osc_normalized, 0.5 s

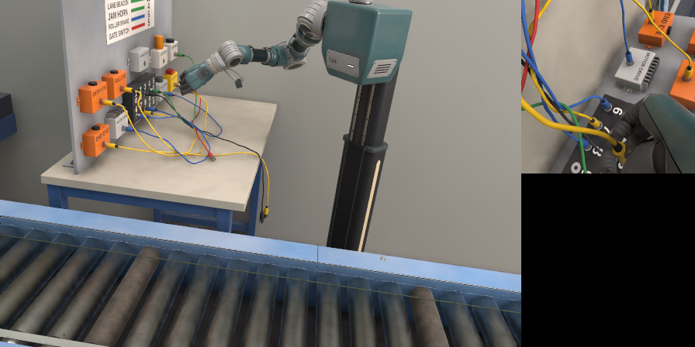R 368 -490 1002, 20 -78 -60, 89 40 -23, 0, tips 18 42 107, 19 51 108, 7 46 62, -10 43 55, -22 42 51. Base. Camera 1139 989 1486, -56 -71 -43, -81 58 9

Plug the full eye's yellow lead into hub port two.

[-0.537, -0.144, -0.130, 0.042, -0.126, -0.564, 1.00, 0.000, -0.008, 0.013, 0.000, 0.003, 0.013, 0.000, 0.000, 0.000, 0.000, 0.000, 0.000, 0.000, 0.000, 0.000, 0.000, 0.000, 0.000]
